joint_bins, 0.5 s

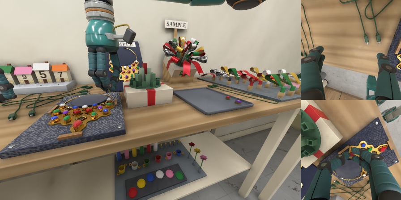R joints 104 34 -67 84 88 -95 -75, 506 0 933, 0 0 -100, -84 55 0, 4, tips 0 -11 145, 12 10 147, -12 10 147. L joints 115 72 -95 100 -85 89 -38, 510 298 949, 0 25 -97, 2 -97 -25, 126, tips 0 75 146, 12 -74 147, -12 -74 147. Torso joints 436. Base. Head -16 23. Camera 193 -26 1010, 89 -26 -38, -28 -96 0

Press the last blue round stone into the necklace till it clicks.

142 60 123 44 116 137 113 0 128 128 128 128 128 128 128 128 128 128 130 128 128 126 128 126 255 128 128 128 128 128 128 128 128 128 128 128 128 128 128 128
